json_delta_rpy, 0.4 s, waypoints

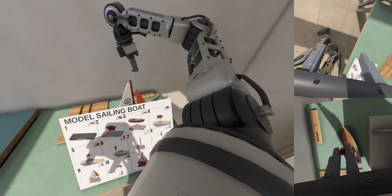R 405 -421 1161, -12 -24 -96, -86 51 -2, 12. L 340 272 1173, 0 0 -100, 84 -55 0, 69. Base. Head -55 39. Camera 89 -70 1352, 44 -64 -63, -82 -57 0

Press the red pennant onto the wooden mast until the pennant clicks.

{"right": {"position": {"x": -3.7, "y": 19.3, "z": -14.0}, "rotation": {"roll": 0.4, "pitch": 0.4, "yaw": -3.4}, "grip": 0.00}, "left": {"position": {"x": -0.1, "y": -0.5, "z": 0.1}, "rotation": {"roll": 0.0, "pitch": 0.2, "yaw": 0.0}}, "head": {"pan": 0.1, "tilt": 0.0}}
